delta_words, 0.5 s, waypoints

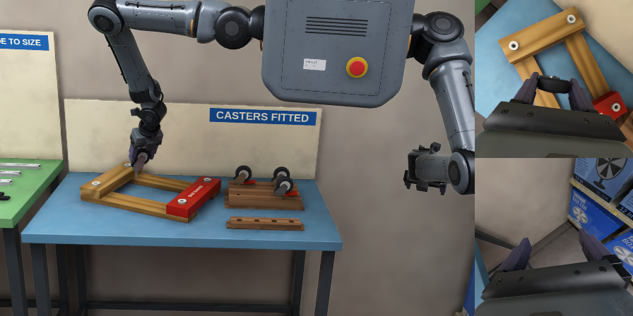R 638 602 1485, 39 65 65, 88 -4 -48, 94. L -305 588 1624, -27 87 42, 84 1 54, 59. Base. Camera 761, 2 34 94, 100 -5 0

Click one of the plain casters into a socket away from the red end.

R right 0 L left 131 down 14 near 3 ccw 7 close 10
